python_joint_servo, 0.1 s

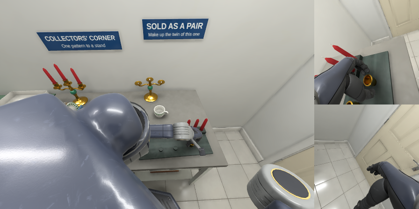R joints -26 72 86 123 -39 -103 -86, 398 -339 192, 0 0 -100, 100 0 0, 96, tips 15 -12 123, 21 106 124, 4 106 125, -13 107 122, -28 104 102. L joints 86 38 -114 117 12 -69 41, 412 193 41, 0 0 -100, -100 2 0, 47, tips 15 -16 125, 24 -77 126, 6 -78 125, -10 -40 66, -21 -40 59. Torso joints 622. Base. Head 55 46. Camera 79 67 664, 39 57 -72, 82 -57 0
right.servo_j([-0.460, 1.264, 1.506, 2.150, -0.683, -1.796, -1.505])
right.gripper.move(0.096)
right.move_thumb(0.015, -0.012, 0.123)
right.move_index(0.021, 0.106, 0.124)
right.move_middle(0.004, 0.106, 0.125)
right.move_ring(-0.013, 0.107, 0.122)
right.move_little(-0.028, 0.104, 0.102)
left.servo_j([1.505, 0.671, -1.991, 2.049, 0.205, -1.198, 0.708])
left.gripper.move(0.047)
left.move_thumb(0.015, -0.016, 0.125)
left.move_index(0.024, -0.077, 0.126)
left.move_middle(0.006, -0.078, 0.125)
left.move_ring(-0.010, -0.040, 0.066)
left.move_little(-0.021, -0.040, 0.059)
torso.move(0.622)
base.move(0.000, 0.000, 0.000)
head.move(0.963, 0.804)

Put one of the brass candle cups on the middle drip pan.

left.gripper.move(0.035)
left.move_thumb(0.015, -0.023, 0.125)
left.move_index(0.024, -0.071, 0.126)
left.move_middle(0.006, -0.073, 0.125)
